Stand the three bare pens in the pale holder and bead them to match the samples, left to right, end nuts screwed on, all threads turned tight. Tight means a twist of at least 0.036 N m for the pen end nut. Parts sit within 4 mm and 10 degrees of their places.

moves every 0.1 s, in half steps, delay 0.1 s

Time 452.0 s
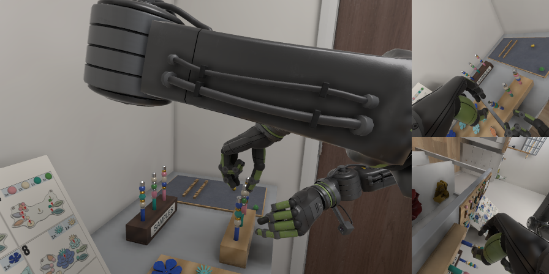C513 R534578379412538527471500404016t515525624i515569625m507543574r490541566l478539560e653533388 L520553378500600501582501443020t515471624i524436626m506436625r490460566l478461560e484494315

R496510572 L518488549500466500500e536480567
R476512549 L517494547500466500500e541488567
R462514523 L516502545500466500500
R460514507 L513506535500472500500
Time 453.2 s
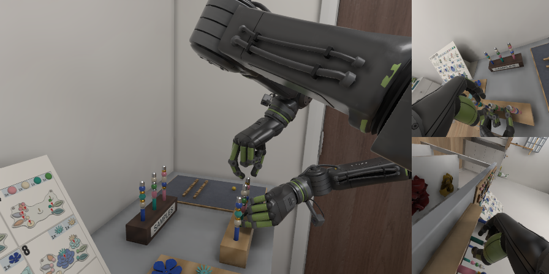C513 R526584396411537527471500404016t515525624i515569625m507543574r490541566l478539560e641537383 L526553395501600500593499537020t515471624i524436626m506436625r490460566l478461560e508483346

L503498498500452500500e520504518
L503498498500474500500
L503496498500492500500
R503496498
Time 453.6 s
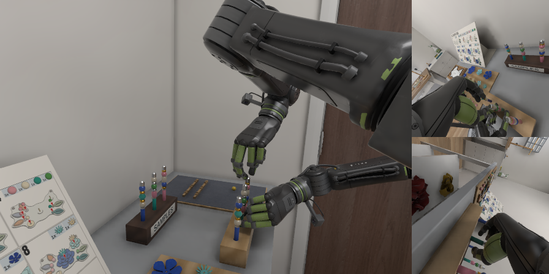C513 R526584395411537527471500404016t515525624i515569625m507543574r490541566l478539560e640537383 L526553395501600500573499568020t515471624i524436626m506436625r490460566l478461560e513482349

hold
Rt500505500i500495500 L502498499
hold
Rt500505500i500495500
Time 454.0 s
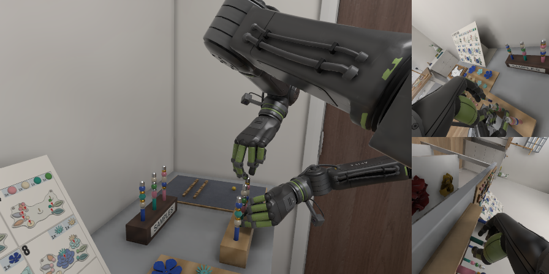C513 R526584395411537527471500404013t515527624i515566625m507543574r490541566l478539560e641537383 L526553395501600500573499568020t515471624i524436626m506436625r490460566l478461560e512482349

Rt500504500i501495500
Rt500504500i501495500
Rt500504500i501495500
Rt500504500i500495500
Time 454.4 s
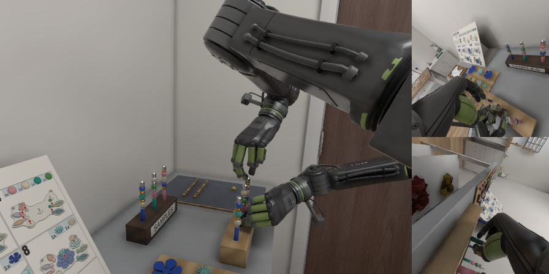C513 R526584395411537527471500404006t515532624i516561625m507543574r490541566l478539560e641537383 L526553395501600500573499568020t515471624i524436626m506436625r490460566l478461560e512483349

Rt500504500i500495500
Rt500505500i501495500
Rt500504499i501496499m500500499r500500499
Rt501509497i502491496m500500497r500500497l501501498
